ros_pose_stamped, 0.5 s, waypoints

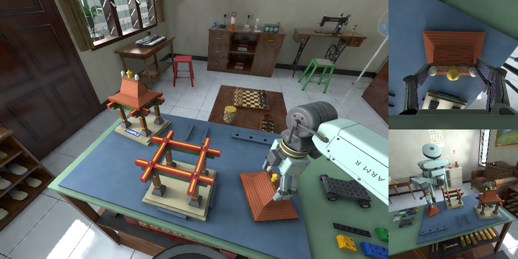R 503 -270 108, 0 0 -100, -100 -4 0, 94. Base. Camera 240 -5 567, 75 -4 -66, -6 -100 0
pose: {position: {x: 0.5030, y: -0.2696, z: 0.1078}, orientation: {x: -0.720, y: 0.694, z: -0.001, w: 0.001}}
gripper: {position: 0.0939}
base: {forward: 0.0000, left: 0.0000, turn_left: 0.000}

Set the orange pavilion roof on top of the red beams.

pose: {position: {x: 0.5001, y: -0.2657, z: 0.1240}, orientation: {x: -0.726, y: 0.688, z: -0.001, w: 0.001}}
gripper: {position: 0.0843}
base: {forward: 0.0000, left: 0.0001, turn_left: 0.000}
